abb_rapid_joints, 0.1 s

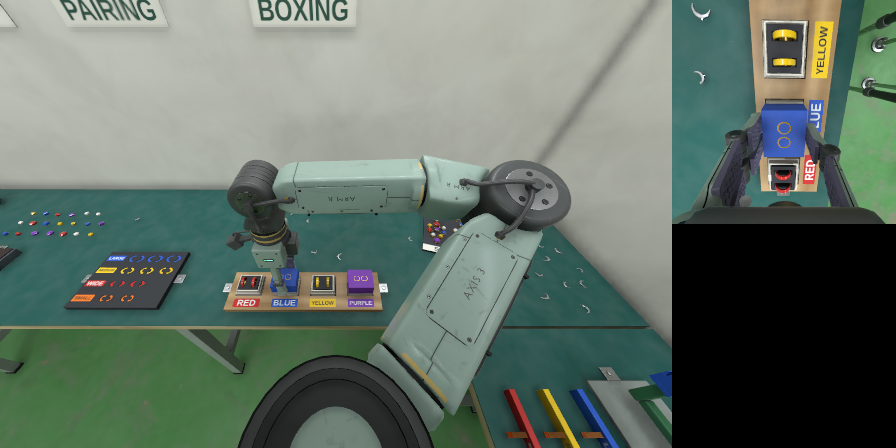R joints 50 107 -76 136 -68 88 -2, 518 120 55, 0 0 -100, -100 0 0, 47. Torso joints 574. Base. Head 0 45. Camera 237 0 506, 71 0 -71, 0 -100 0
MoveAbsJ [49.5,106.8,-75.9,136.1,-68.2,87.5,-2.0], vmax, fine, tool0;
g_MoveTo 47.3;
Set_torso [573.8];
Set_base [0.0,0.0,0.0];
Set_head [-0.1,45.0];

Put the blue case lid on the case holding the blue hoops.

MoveAbsJ [49.4,106.5,-76.9,136.5,-69.1,87.0,-1.8], vmax, fine, tool0;
g_MoveTo 45.4;
Set_base [-0.2,0.0,0.0];
